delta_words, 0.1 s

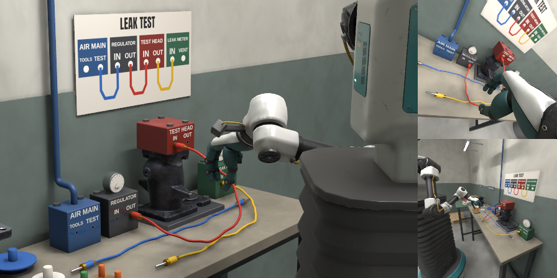R 32 425 1444, -12 98 17, -51 -21 83, 32, tips 15 23 124, 24 70 125, 6 70 125, -10 40 66, -21 39 59. Base. Camera 1411, 0 22 97, 100 -1 0

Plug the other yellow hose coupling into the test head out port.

R right 0 tipaway 0 close 1t500499500i500501500r500500499l500500500 B517540500
